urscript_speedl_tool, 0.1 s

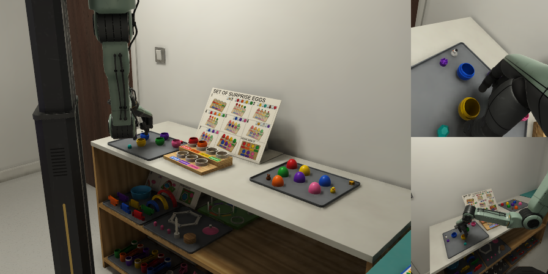R -323 642 2021, 0 100 0, 55 0 84, 42, tips 19 14 149, 19 98 150, 8 52 89, -13 48 80. Camera 1468, 0 31 95, 100 1 0

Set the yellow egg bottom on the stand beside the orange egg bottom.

speedl(in_tool([0.005, 0.000, 0.101, 0.00, 0.00, 0.00]), a=5)
rq_move(167)
set_thumb([0.000, 0.019, 0.000])
set_index([0.000, -0.022, 0.000])
set_middle([0.000, 0.000, 0.000])
set_ring([0.000, 0.000, 0.000])
